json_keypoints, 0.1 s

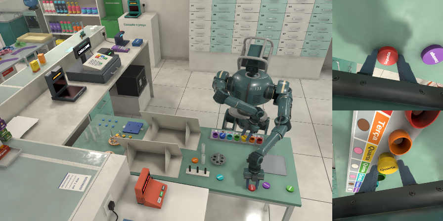R 285 47 53, 28 -26 -93, 66 75 -1, 43. L 670 173 15, 18 7 -98, -30 96 1, 42. Base. Camera 1735 194 1335, -71 -38 -60, -43 90 -6
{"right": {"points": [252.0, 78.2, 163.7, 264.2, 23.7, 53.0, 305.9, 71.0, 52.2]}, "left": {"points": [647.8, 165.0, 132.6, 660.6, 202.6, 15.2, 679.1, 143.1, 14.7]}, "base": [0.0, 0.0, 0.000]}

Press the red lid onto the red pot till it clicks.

{"right": {"points": [252.0, 78.2, 163.7, 259.2, 18.1, 53.0, 310.8, 76.7, 52.1]}, "left": {"points": [647.5, 164.6, 132.4, 662.2, 196.2, 14.9, 676.9, 148.8, 14.5]}, "base": [0.1, -0.1, 0.000]}
